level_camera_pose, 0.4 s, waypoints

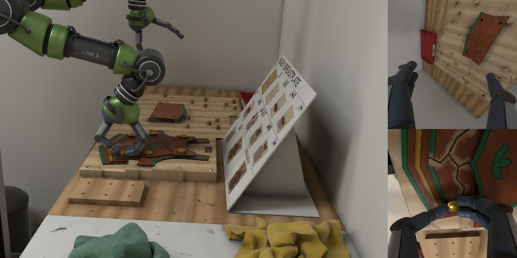R -158 450 1058, 3 100 1, 100 -3 2, 13, tips 0 -15 129, 12 15 131, -12 15 131. L -97 257 1527, 58 81 11, -79 59 -15, 126, tips 0 75 145, 12 -74 147, -12 -74 147. Base. Camera 453, 1 33 94, 100 -4 0
R460613515503600501600497502013t500500500i500500500m500500500 L476564632558581511421559485126t500500500i500500500m500500500 B500500500

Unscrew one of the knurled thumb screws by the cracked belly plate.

R461613514500600501547499588000t500505497i500495497m500495498
